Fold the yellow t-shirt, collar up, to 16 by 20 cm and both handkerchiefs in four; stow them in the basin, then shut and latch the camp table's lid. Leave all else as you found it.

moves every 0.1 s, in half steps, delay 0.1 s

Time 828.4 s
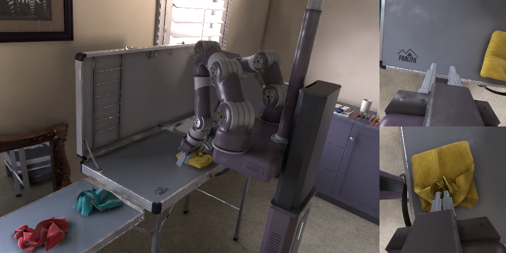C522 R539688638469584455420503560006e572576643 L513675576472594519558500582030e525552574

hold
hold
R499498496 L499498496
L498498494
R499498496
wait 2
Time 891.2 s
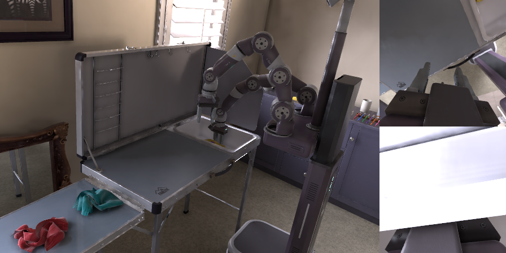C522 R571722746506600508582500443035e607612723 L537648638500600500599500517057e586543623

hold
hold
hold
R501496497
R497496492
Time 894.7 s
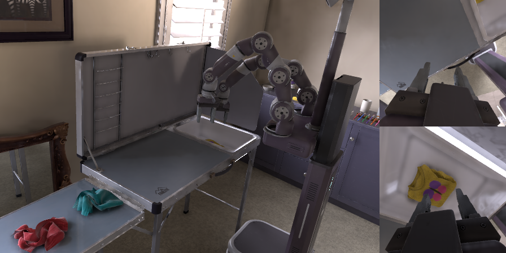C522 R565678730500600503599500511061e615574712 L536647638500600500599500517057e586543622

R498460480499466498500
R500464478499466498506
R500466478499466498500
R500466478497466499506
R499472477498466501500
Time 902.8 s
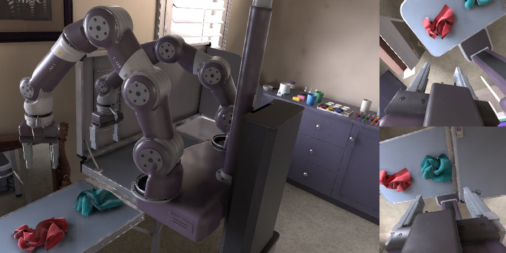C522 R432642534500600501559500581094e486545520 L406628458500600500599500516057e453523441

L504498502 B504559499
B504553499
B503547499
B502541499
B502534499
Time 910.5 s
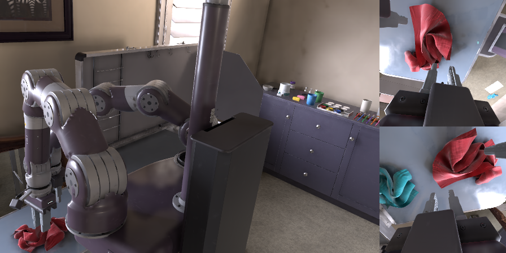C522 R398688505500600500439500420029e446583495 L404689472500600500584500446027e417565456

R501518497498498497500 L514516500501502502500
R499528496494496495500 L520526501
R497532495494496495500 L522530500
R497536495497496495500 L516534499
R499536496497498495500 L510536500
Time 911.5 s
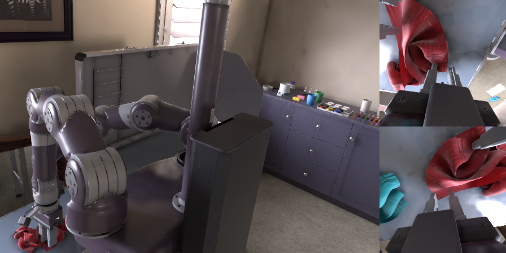C522 R396704503507600494442500418029e444603496 L408705472500600500583500445027e417580460

hold
hold
L503500501
R502502499
R502504499 L502502499
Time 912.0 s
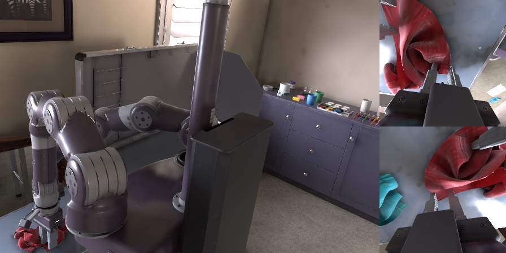C522 R396705503507600495442500418029e445604496 L409707473500600500583500445027e417581461

R502504499 L502502499
R503504501 L502504499
R503504501
R502504499 L500502500
R502504499500500500497 L500502500
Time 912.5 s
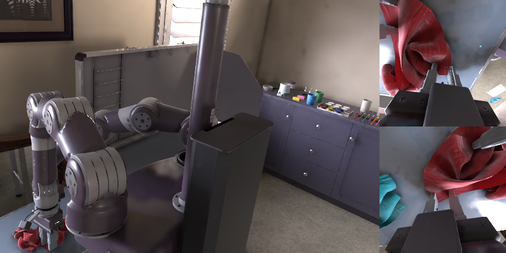C522 R396707503507600495442500418029e445605496 L408708472500600500583500445027e417582461

R503504498500500500509 L502504499
hold
R504504499
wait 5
L501500502
L501502502
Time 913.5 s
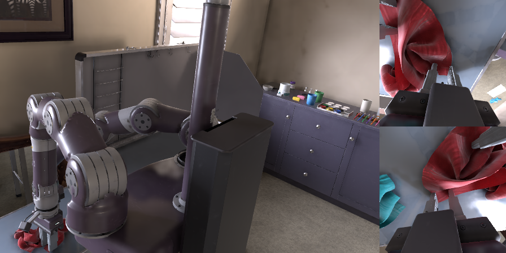C522 R396707503507600495442500418028e445606496 L409708472500600500583500445027e417583461

L502502499
R504504499500500500490 L502500499500500500487
R504504499500500500490 L502500499
R506504498499500498492
hold
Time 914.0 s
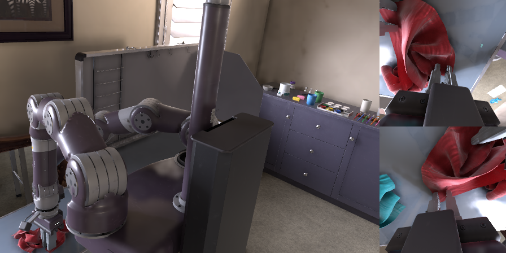C522 R396707503507600495442500418018e445606496 L408709473500600500583501445014e417583461

L502502499
R503502498
R503504498500500500494 L502502499500500500486
R504504499500500500494
R506504498499498498495 L503502498
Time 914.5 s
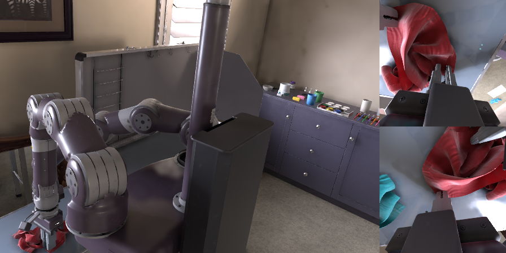C522 R396707503507600495442500418002e445606496 L408709473499600501584501445000e417583461

hold
R504504499500500500500
hold
hold
hold
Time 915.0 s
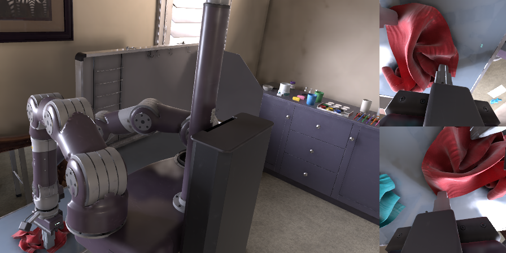C522 R396707503507600495443500418000e445606496 L408709473499600501584501445000e417583461

R506496498 L503494498
R506488498499500498511 L503486498499500498510
R504478499501500502500 L503476498
R503470498503498505517 L503468498500500500516
R504468495505498507500 L508466494
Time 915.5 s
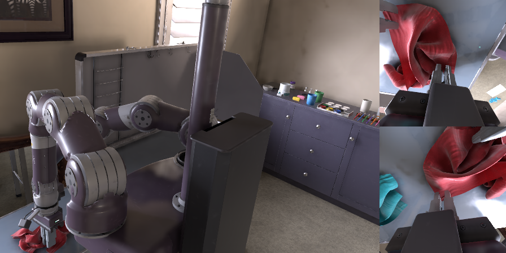C522 R397703503505600496443500418028e444600495 L409704472500600500584500445025e418578460

R504468495505498507510 L508468494499500498509
R504474495503498505500 L507474493
R501480494503500505500 L505480494
L505490497
R503496498
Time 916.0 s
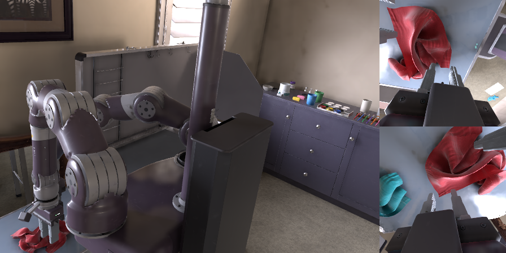C522 R397698502500600500443500417038e445591494 L410698471501600500584499445034e419572459

hold
hold
R497502495
R493508490
R492516488
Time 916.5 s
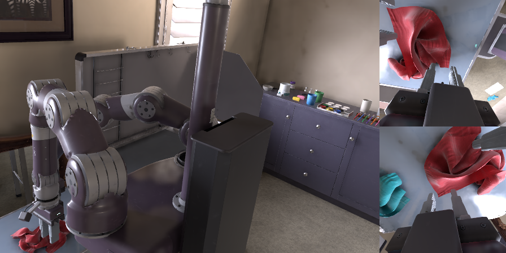C522 R396698501501600499444500417038e445593493 L410698471501600500584499445034e419572459

R493520490501498502500
R495522493
R501522497
R502520499
R502516499
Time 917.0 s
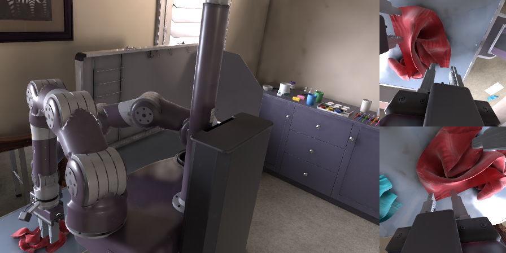C522 R395705499500600500444500417038e444600492 L410698471501600500584499445034e419572459

hold
hold
hold
hold
R503500501
R503504501
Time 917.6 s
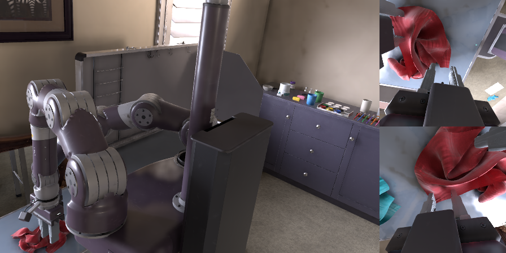C522 R395706499500600500444500417038e444601492 L410698471501600500584499445034e419572459

R502504499
R502504499
R502506499500500500497
R503506501500500500508
R503506501
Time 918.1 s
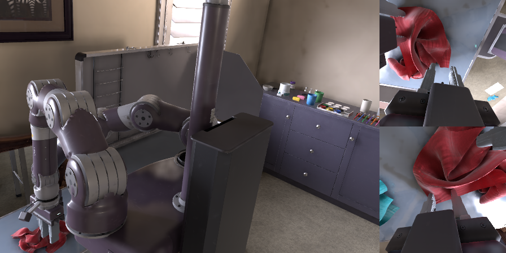C522 R394707499500600500444500417036e444602492 L410698471501600500584499445034e419572459

hold
hold
hold
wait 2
R504504499500500500490
hold
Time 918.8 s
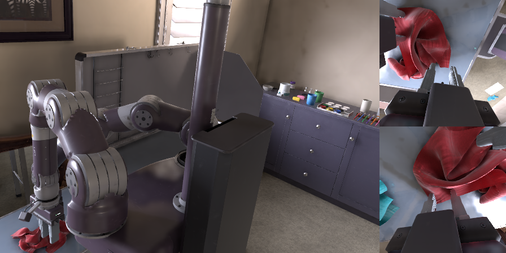C522 R394707499500600500444500417026e444602492 L410699471501600500584499445034e419573459

hold
hold
R504504499500500500490
R504504499500500500490
hold
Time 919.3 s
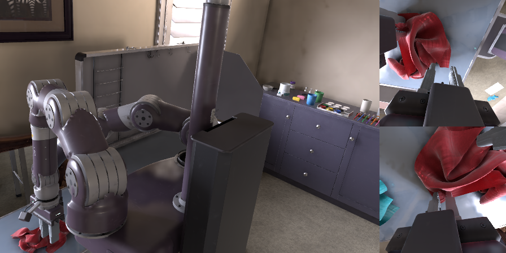C522 R394707499500600500444500417016e444602492 L410698471501600500584499445034e419573459

R504506499
R504506499500500500492
hold
R504504499
hold
R504506499499500498495
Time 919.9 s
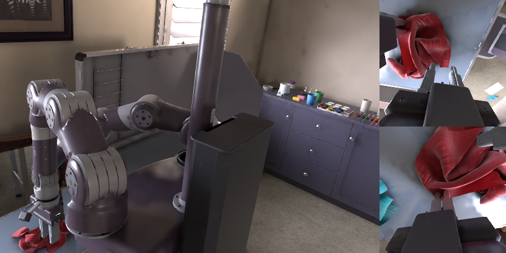C522 R394707499500600500444500417008e444602492 L410699471501600500584499445034e419573459

hold
R504504499
hold
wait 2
L503498501500492500500
R504504499502502499500 L503498501498484501500
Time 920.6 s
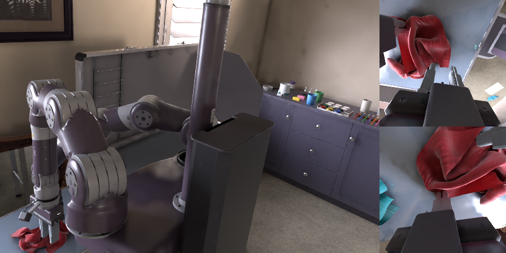C522 R394707499500600499444500417001e444603492 L410698471501600500585499447034e419573459

L503500501498476501500
L503500501500470500500
R504502502499502498500 L503500501500468500500
L503500501500466500500
L503500501500466500500
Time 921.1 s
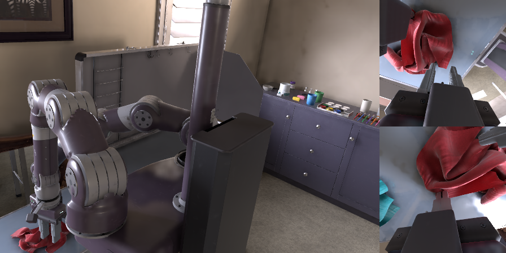C522 R394707499501600500443500418001e444603492 L411699471501600500596499472034e419573459

R503500501499500498500 L503500501501468502500
R503500501499502498500 L506500501501468502500
L506500501500468500500
R503498501 L503500501498468501500
R504498502499500498500 L503500501498468501500
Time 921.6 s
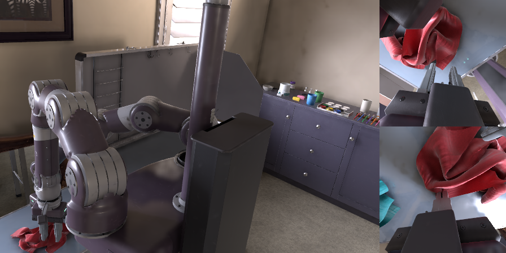C522 R394707500502600499442500418001e444603492 L411699471500600500600500503034e419573460

R504498502499502498500 L504500499500468500500
L504500499500468500500
R502496499 L503500501500468500500
R502496499499502498500 L504500502500468500503
R501496502 L506498501500466500500
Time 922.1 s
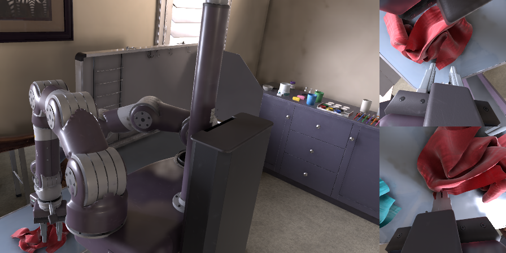C522 R395707500503600498441500419001e444604493 L412700472500600500594500533037e420573460

L504498499500466500500
R503496501 L503500501501468502500
R502496499499502498500 L503500501499468503500
L504500499498468501500
R503498501 L504500499500468500500
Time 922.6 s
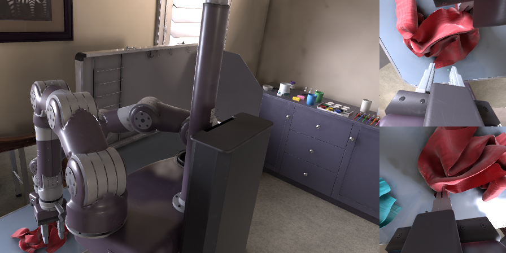C522 R394706500504600497440500420001e444604493 L413700472500600500579500561037e420573461

L503500501500468500500
R503496501499502498500 L503500501500468500500
L504500499500468500500
R503496501 L504500499500468500500
L503500501501474502500
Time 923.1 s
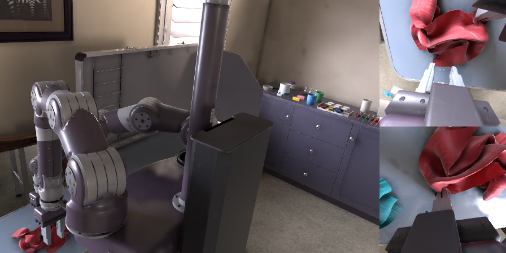C522 R395706500505600497440500420001e444604494 L413700472500600500557500582037e420574461

L503500501501480502500
L503498501500488500500
hold
hold
L503506501
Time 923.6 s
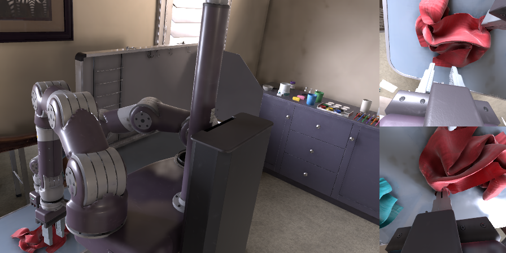C522 R395706500505600497440500420001e444604494 L413700472500600500548500587037e421574461

L502514503
L502522506
L502526503
L503524501
L502518499
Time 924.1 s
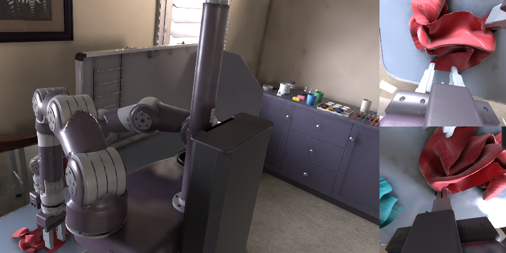C522 R395706500505600497440500420001e444604494 L413706473500600500549500587037e420580462

L500508500
L502502499498500501497
L503498501500500500496
L503498501
L502498499500500500503
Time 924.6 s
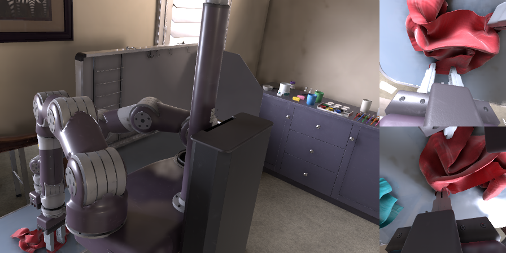C522 R395706500505600497440500420001e444604494 L414708473500600500549500587033e420581463

hold
hold
hold
L502500499
L502502499
L500504500
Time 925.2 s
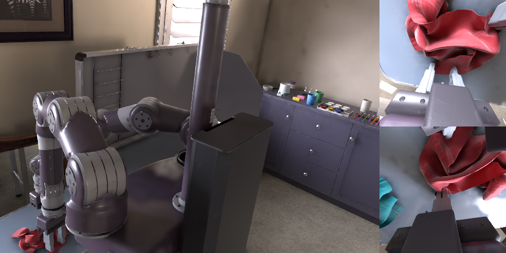C522 R395706500505600497440500420001e444604494 L414708473500600500549500587036e420582463

L500504500
L502504499
hold
L502504499
hold
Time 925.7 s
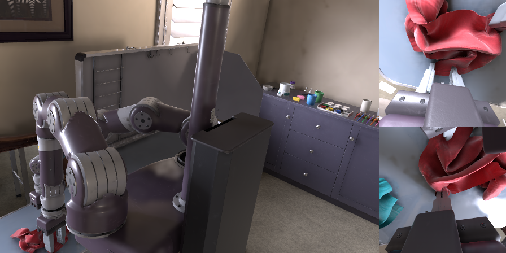C522 R395706500505600497440500420001e444604494 L413709473500600500549500587036e420582463

hold
hold
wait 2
L502502499498500501490
L502504499498500501490
L502504499500500500490
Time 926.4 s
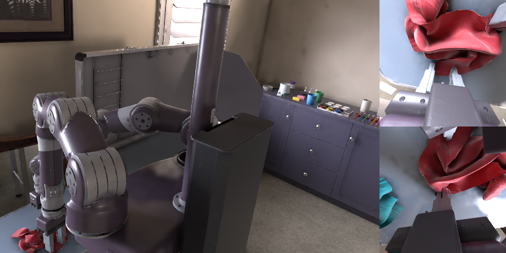C522 R395706500505600497440500420001e444604494 L413709473500600500549500587026e420582463

hold
L503502498499500498492
hold
L502504496
L502504496498500501500
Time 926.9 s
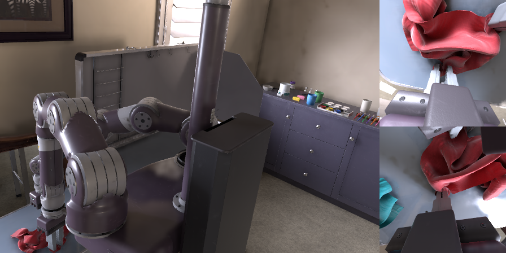C522 R395706500505600497440500420001e444604494 L413709473500600500549500587017e420582463

L503504498498500501492
hold
hold
hold
hold
hold
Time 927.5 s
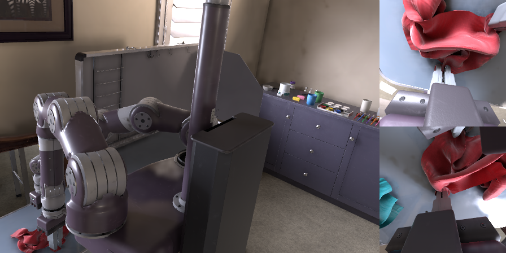C522 R395706500505600497440500420001e444604494 L413709473500600500549500587008e420582463

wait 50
R504482502500506500500 L502486496
R508466504500514500500 L502468496
R513450508500522500500 L501450497502500499495
R517442510501526502500 L502442496501502497500
R521440512501530502500 L499440496
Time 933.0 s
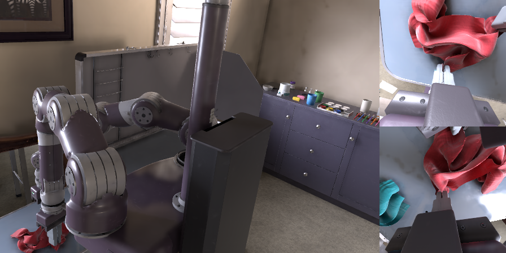C522 R396698502504600496430500428001e445592495 L413701473500600500549500587003e421573461

R525442515502534499500 L498442497500502500500
R526446516501534497500 L497446495
R529446517502534499500 L495448496498504501500
R530448516502536499500 L496448498
R529448514500536500500 L496448498500502500500
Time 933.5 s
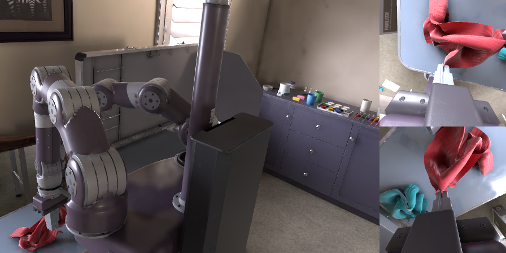C522 R403683506502600496412500453001e449575498 L412686472500600500551500586003e423560457

R531448513500534500500 L494448499499502498500
R530448511502534499500 L496448498499502498500
R528444510501534497500 L496446501500504500500
R526444506501534497500 L497446502
R525444505502534499500 L497444502500502500500
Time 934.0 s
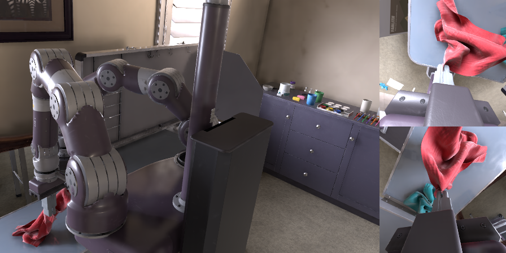C522 R410669509500600496401500484001e456560499 L410672472500600500553500584003e426548451

R527444503500534500500 L497442502500502500500
R526442502499534498500 L493442505
R526442502499536498500 L493444505499502498500
R524440500501536497500 L492442506499504498500
R526440499501534497500 L492442506
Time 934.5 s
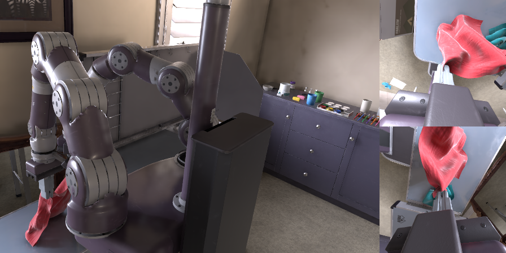C522 R417654510499600496401500517001e465546497 L409657473501600500555500583003e430538445

R528440498499534498500 L492440506498502501500
R527440496500534500500 L492440506
R525438495500534500500 L491440508500502500500
R523440494501534497500 L490442507
R518450495501528497500 L492452506500502500500
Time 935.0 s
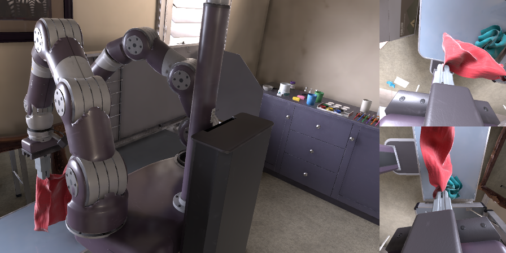C522 R424638509498600497412500547001e476535494 L406640475500600500557500582003e435530439

R514462495499520498500 L493464505
R509480496499510498500 L497480502
R504492499500504500500
hold
hold
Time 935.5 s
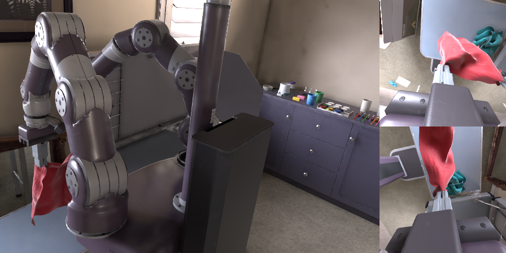C522 R426632508498600497419500558001e479532493 L404634476500600500557500582003e436529437

hold
hold
R501498497
hold
hold
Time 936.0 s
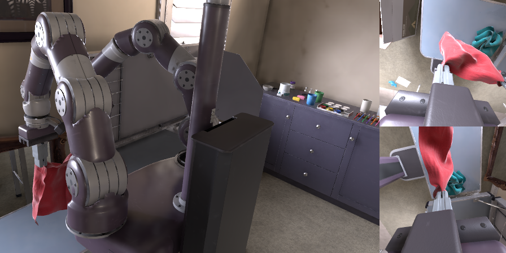C522 R426632508498600497419500558001e479532493 L404634476500600500557500582003e436529437

hold
hold
hold
hold
hold
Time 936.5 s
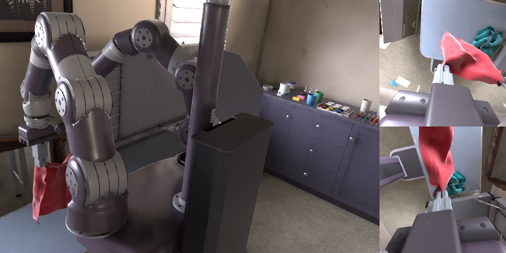C522 R426632508498600497419500558001e479532493 L404634476500600500557500582003e436529437

hold
hold
hold
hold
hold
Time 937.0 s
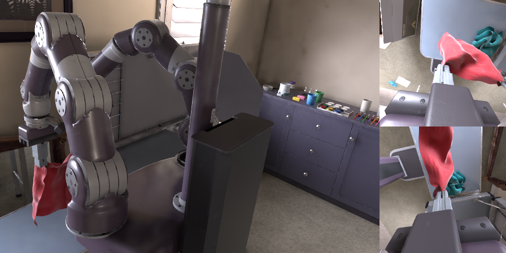C522 R426632508498600497419500558001e479532493 L404634476500600500557500582003e436529437

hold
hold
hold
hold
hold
